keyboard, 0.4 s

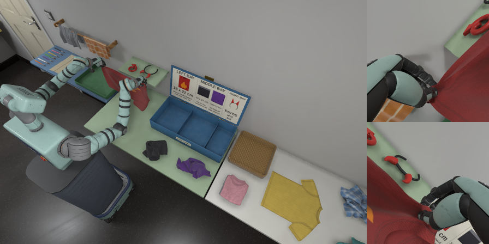R -275 1015 995, 18 94 29, 48 -34 81, 0, tips 12 36 103, 20 46 104, 2 47 105. L -594 1014 1184, 17 94 30, -48 34 -81, 0, tips 13 -38 102, 18 -49 105, 2 -46 104. Base. Camera 1385, 0 83 56, 100 -1 0

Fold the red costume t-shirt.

R> s1
